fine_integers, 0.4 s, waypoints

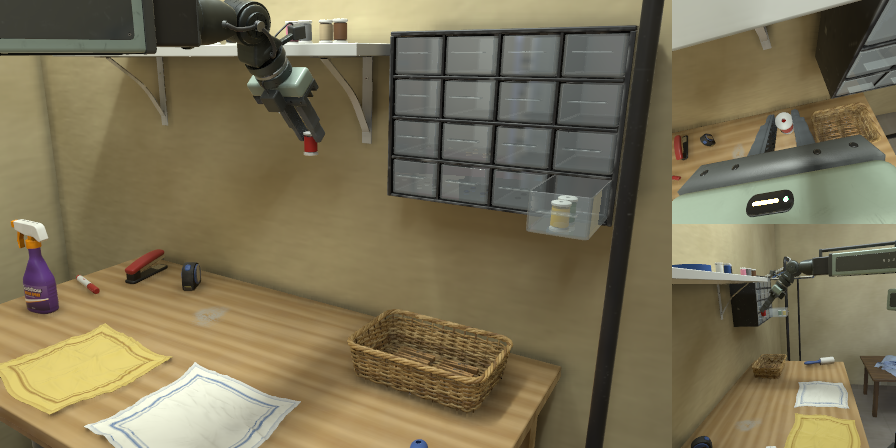R 474 -607 1219, 46 -47 -75, -71 -71 1, 27. Camera -641 -434 1363, 94 -19 -27, -20 -98 0
47436,-60705,121915,25005,-10270,9415,2675

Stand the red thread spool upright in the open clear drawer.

36031,-72439,121912,25004,-10279,9404,2084
